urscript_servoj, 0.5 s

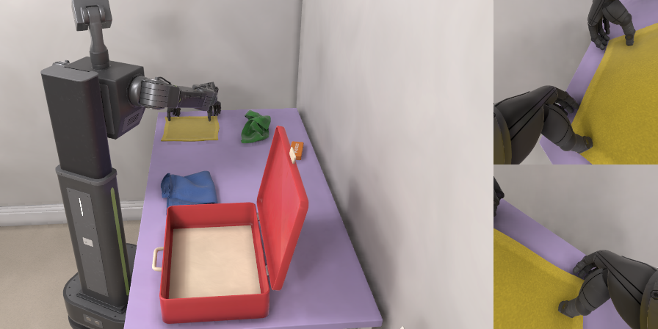R joints 67 9 -79 37 59 -42 18, 699 -80 13, -3 -1 -100, 96 28 -3, 53, tips 13 6 104, 18 72 105, 3 72 105, -11 72 102, -23 74 92. L joints 58 24 -77 77 33 -60 57, 615 87 13, -3 0 -100, -100 6 3, 52, tips 12 -7 104, 18 -71 105, 3 -72 105, -11 -72 102, -23 -74 92. Torso joints 691. Base. Camera -1319 -1230 1097, 78 37 -51, 43 -90 0
servoj([1.1619, 0.1532, -1.3804, 0.6521, 1.0363, -0.7276, 0.3192]) # right
rq_move(88) # right
set_thumb([0.013, 0.006, 0.104]) # right
set_index([0.018, 0.072, 0.105]) # right
set_middle([0.003, 0.072, 0.105]) # right
set_ring([-0.011, 0.072, 0.102]) # right
set_little([-0.023, 0.074, 0.092]) # right
servoj([1.0193, 0.4259, -1.3417, 1.3373, 0.5801, -1.0551, 0.9935]) # left
rq_move(89) # left
set_thumb([0.012, -0.007, 0.104]) # left
set_index([0.018, -0.071, 0.105]) # left
set_middle([0.003, -0.072, 0.105]) # left
set_ring([-0.011, -0.072, 0.102]) # left
set_little([-0.023, -0.074, 0.092]) # left
set_torso([0.691])
set_base([0.000, 0.000, 0.0000])

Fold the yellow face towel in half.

servoj([1.1520, 0.1994, -1.3910, 0.7421, 1.0023, -0.7439, 0.3774]) # right
rq_move(231) # right
set_thumb([0.014, 0.037, 0.099]) # right
set_index([0.017, 0.052, 0.103]) # right
set_middle([0.003, 0.060, 0.104]) # right
set_ring([-0.011, 0.060, 0.102]) # right
set_little([-0.023, 0.062, 0.092]) # right
servoj([1.0071, 0.4429, -1.3433, 1.3746, 0.5680, -1.0686, 1.0110]) # left
rq_move(233) # left
set_thumb([0.014, -0.036, 0.099]) # left
set_index([0.017, -0.053, 0.103]) # left
set_middle([0.003, -0.059, 0.104]) # left
set_ring([-0.011, -0.059, 0.102]) # left
set_little([-0.023, -0.061, 0.092]) # left
set_base([0.000, 0.000, 0.0003])
